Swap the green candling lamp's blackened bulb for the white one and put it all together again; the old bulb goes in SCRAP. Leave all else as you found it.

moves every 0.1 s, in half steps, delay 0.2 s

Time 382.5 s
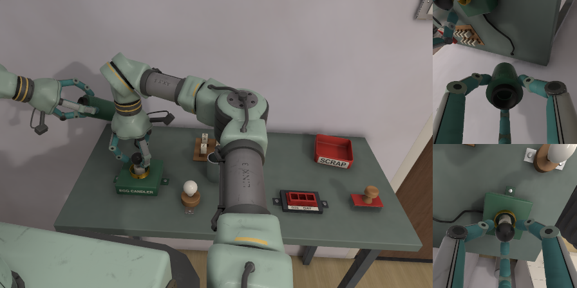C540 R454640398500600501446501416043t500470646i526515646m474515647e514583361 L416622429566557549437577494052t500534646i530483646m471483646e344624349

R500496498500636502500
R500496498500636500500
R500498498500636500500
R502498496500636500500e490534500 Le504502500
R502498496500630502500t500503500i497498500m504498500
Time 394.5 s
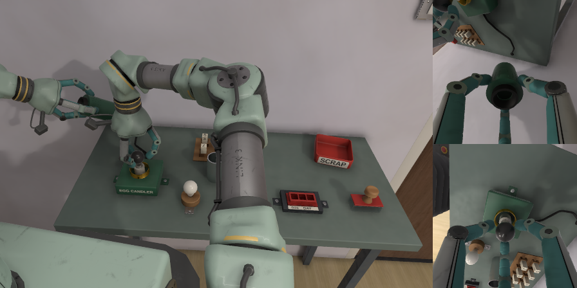C540 R454639398500600500553500585042t500471647i525514646m475514646e512570359 L416622429566557549437577494052t500534646i530483646m471483646e344624349

R502498496500626500500
R500496498500628500500
R500496496500628500500
R500498496500628502500
R502498496500626500500
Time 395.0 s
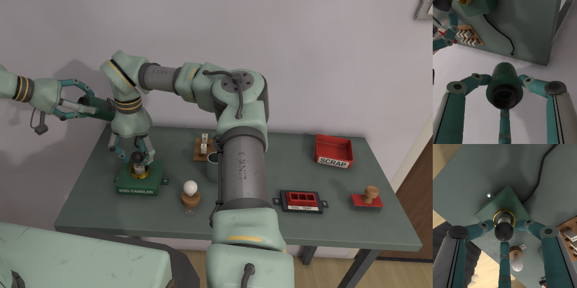C540 R454639398500600500600500507042t500471647i525514646m474514646e513573360 L416622429566557549437577494052t500534646i530483646m471483646e344624350

R502498496500626500500
R502496498500622500500t500504500i497498500m503498500
R500496498502596500500t500505500i492495500m509495500
R502498498502564500500t500505500i496498500m504498500
R502498496500530500500t500505500i496498500m505498500
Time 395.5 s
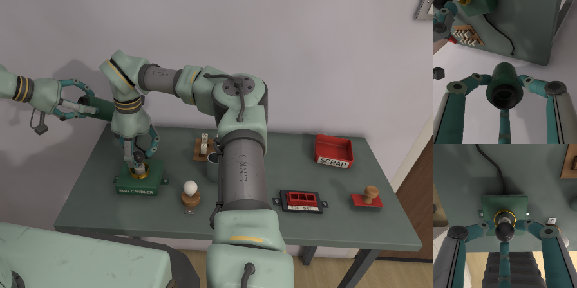C540 R454639398500600500568500426036t500474647i522513646m478513647e514575360 L416622429566557549437577494052t500534646i530483646m471483646e344624349

Rt500505500i500501500m500500499
Rt500505498i492496497m508495497
Rt500511494i484491492m516490492
Rt500516492i479488488m522487488
R502498496500492500500
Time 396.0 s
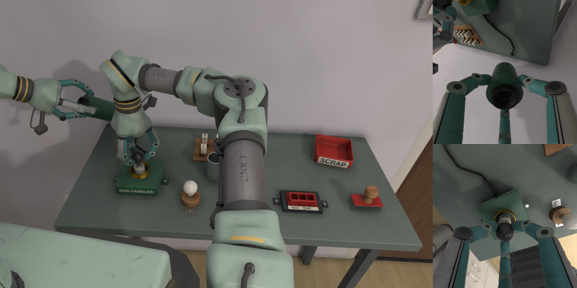C540 R454639398500600500557500418030t500477646i520511646m480512646e514575360 L416623429566557549437577494052t500534646i530483646m471483646e344624349

R502498498502456500500t500515493i480489489m520489489e498504500
R502496498502416500500i481489490
R502496498500384500500
R502496498500372500500
R502496496500368500500
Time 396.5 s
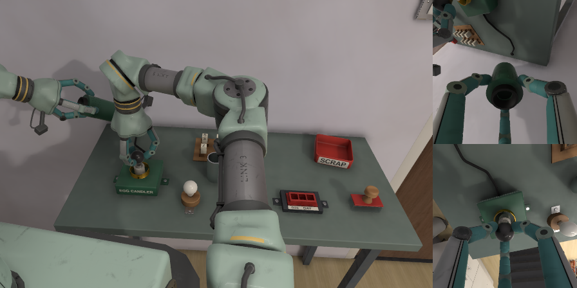C540 R454639398500600500584500446029t500477646i519511646m481511646e514575360 L416622429566557549437577494052t500534646i530483646m471483646e344624350

R502496496500368500500
R502496496500368500500
R502496496500370500500
R502496496500370500500
R502496496500368500500e494500500
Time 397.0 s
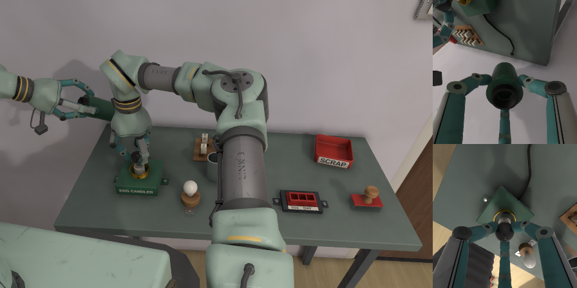C540 R454639398500600500592500538029t500477646i519511646m481511646e513571359 L416622429566557549437577494052t500534646i530483646m471483646e344624350

R502496496500368500500
R502496496500368500500
R502496496500370500500
R502496496500376500500
R502494498500412500500
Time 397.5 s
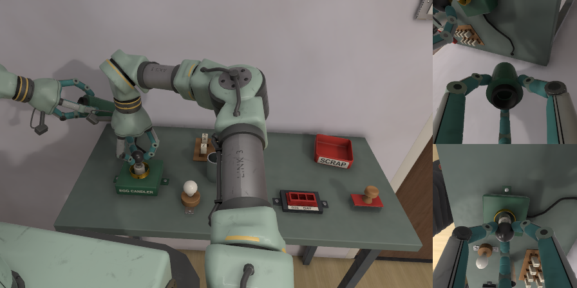C540 R454639398500600500530500595029t500478646i519511646m481511646e513569359 L416623429566557549437577494052t500534646i530483646m471483646e344624350

R502490498500452500500
hold
hold
hold
Lm529517486
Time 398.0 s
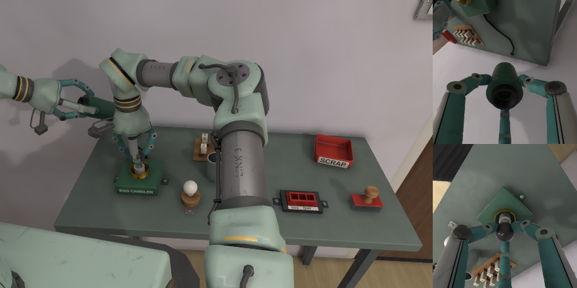C540 R454638398500600500481500598029t500478646i519511646m481511646e512568359 L416622429566557549437577494052t500534646i530483646m471483646e344624350

hold
R502494496
R502474496
R504450498502502500500
R520426502504508498500
R542418506506516496500
R576432510510528494500
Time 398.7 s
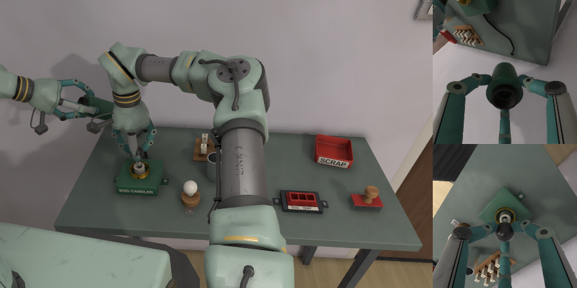C540 R455630398501600501484499599029t500478646i519511646m481511646e512564358 L416622429566557549437577494052t500534646i530483646m471483646e344624350

R604454516514538494500
R624480520518544492500
R632494524520548492500
R632500522520548494500
R630500524522548496500
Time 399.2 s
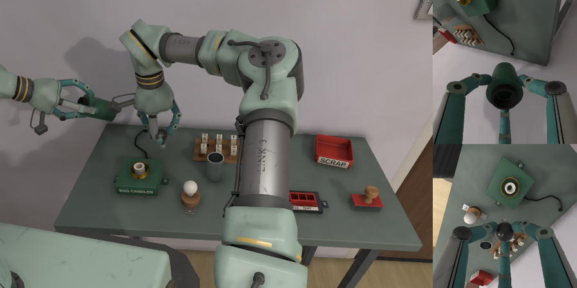C540 R478622403508599511512488598029t500478646i519511646m481511646e527556353 L416622429566557549437577494052t500534646i530483646m471483646e344624350

R630500522524548496500
R630502522524548496500e580514474
R630502522524546498500e578518472
R630504524524546500500
R630504524526546500500
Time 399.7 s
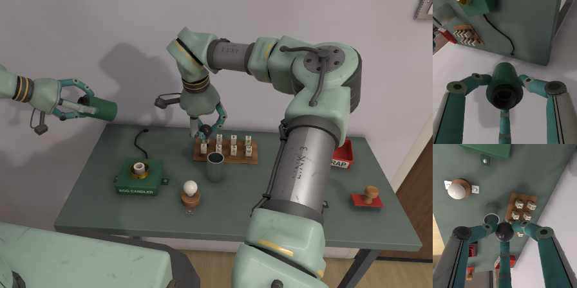C540 R503623408515596523542473587029t500478646i519511646m481511646e546556347 L416622429566557549437577494052t500534646i530483646m471483646e344624349

R630502524528546502500
R630502522528544502500
R630502522528544504500i480490490
R632502522528544506500
R632502524530544506500
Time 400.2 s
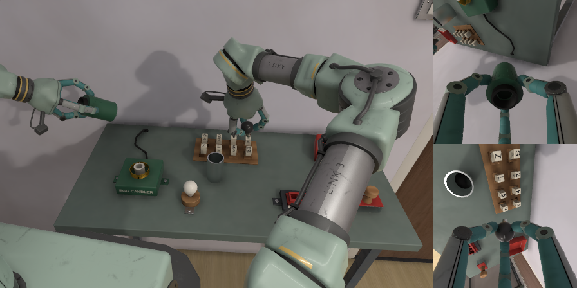C540 R531624414523591535568459561029t500478646i519511646m481511646e561560339 L416622429566557549437577494052t500534646i530483646m471483646e344624349

R630502522532542508500
R630502522532540508500
R630504522532540510500 Li470520484m530516485
R630506524532540510500
R628516524534538512500
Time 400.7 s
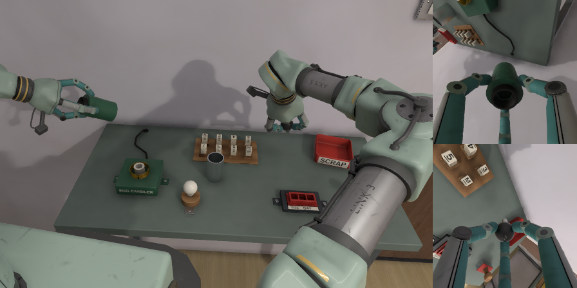C540 R560625420531583546585454527028t500478646i519511646m481511646e574567330 L416622429566557549437577494052t500534646i530483646m471483646e344624349

R624522524534536512500
R618528520532534512500
R608532518530530512500
R588528514526524510500
R568524510520518508500m520490490
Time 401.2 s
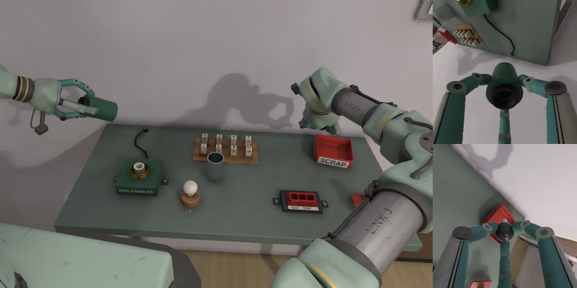C540 R586630426537575555591460493028t500478646i519511646m481511646e581578325 L416622429566557549437577494052t500534646i530483646m471483646e344624349

R540516506512512504500
R518512502
R502508500
R498506498
Lt501475490i469518484m529518485
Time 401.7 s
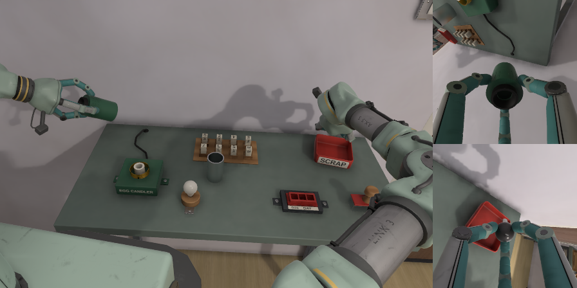C540 R595634428539571558592465481029t500478646i519511646m481511646e583583324 L416622429566557549437577494052t500534646i530483646m471483646e344624349

hold
R498496498502500500500
hold
hold
R500498496
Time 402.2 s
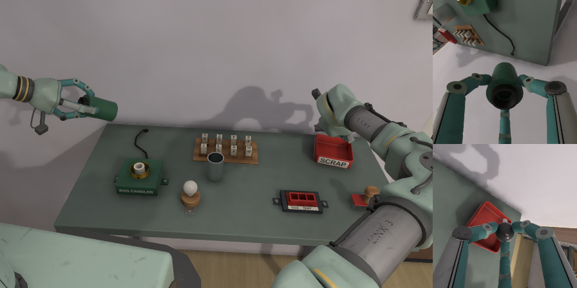C540 R595635428539571559592465481029t500478646i519511646m481511646e583583324 L416622429566557549437577494052t500534646i530483646m471483646e344624349

R502500498
R512518504
R520538510
R522560512
R518568510500498500500
R510562504
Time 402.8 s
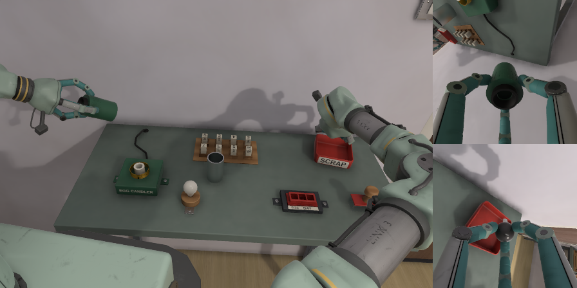C540 R597639429539570559592465481029t500478646i519511646m481511646e582587325 L416622429566557549437577494052t500534646i530483646m471483646e344624349

R504548500
R500528498500500500500
hold
hold
hold
